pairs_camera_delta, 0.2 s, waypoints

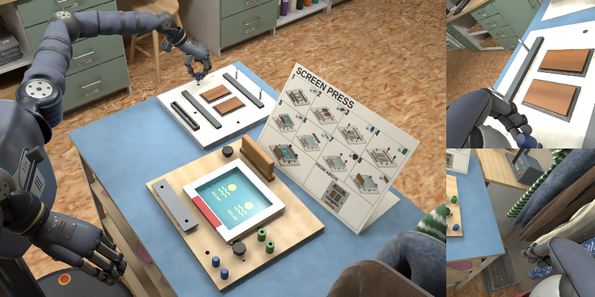R -238 198 824, 0 69 72, 99 11 -10, 96, tips 15 -12 123, 21 106 124, 4 106 125, -13 107 122, -28 104 102. L -88 -262 1640, 0 69 72, -100 -2 2, 13, tips 15 -31 124, 24 -60 126, 6 -60 126, -10 -43 56, -22 -41 51. Base. Camera 1933, 0 -69 -72

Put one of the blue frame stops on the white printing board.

R: position x=+0 y=+0 z=+0 thumb thumb_x=+0 thumb_y=+0 thumb_z=+0 | L: position x=+0 y=+3 z=+3 rotation rx=-0.3 ry=+0.5 rz=-0.5 grip=-13 thumb thumb_x=+1 thumb_y=-7 thumb_z=-2 index index_x=-1 index_y=+4 index_z=-1 middle middle_x=+0 middle_y=+3 middle_z=-1 ring ring_x=+0 ring_y=+0 ring_z=+0 little little_x=+0 little_y=+0 little_z=+0 | base forward=+0 left=+0 turn_left=+0.0
